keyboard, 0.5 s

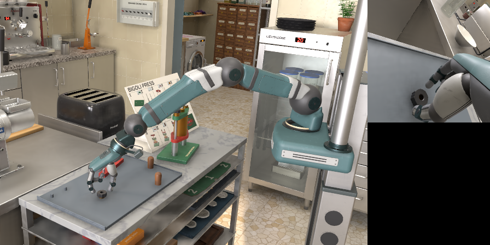R -233 629 1108, 0 100 0, -95 0 -33, 24, tips 15 20 124, 15 74 125, 7 44 74. Base. Camera 670, 2 33 94, 100 -6 0

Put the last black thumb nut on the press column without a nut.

> f11 x5 thumb 0 5 0 index 0 -5 0
